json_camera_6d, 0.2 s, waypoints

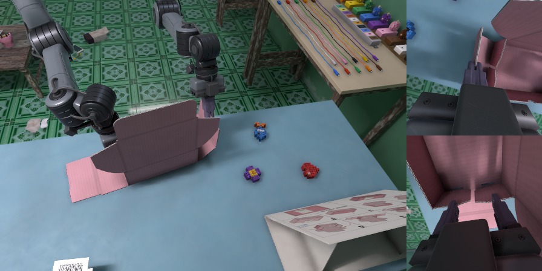R -257 50 777, -6 61 79, 43 73 -53, 65. L 19 -67 837, 7 87 49, -91 26 -33, 2. Base. Camera 748, 6 -61 -79
{"right": {"position": [-0.257, 0.050, 0.777], "rotation": [0.901, -0.311, 0.303, 0.431, 0.730, -0.531], "gripper": 0.065}, "left": {"position": [0.019, -0.067, 0.837], "rotation": [0.415, 0.421, -0.807, -0.907, 0.258, -0.333], "gripper": 0.002}, "base": [0.000, 0.000, 0.000]}

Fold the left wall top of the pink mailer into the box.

{"right": {"position": [-0.261, 0.054, 0.793], "rotation": [0.898, -0.316, 0.306, 0.435, 0.733, -0.522], "gripper": 0.066}, "left": {"position": [-0.020, -0.071, 0.808], "rotation": [0.413, 0.421, -0.808, -0.909, 0.242, -0.338], "gripper": 0.015}, "base": [0.000, 0.000, 0.000]}
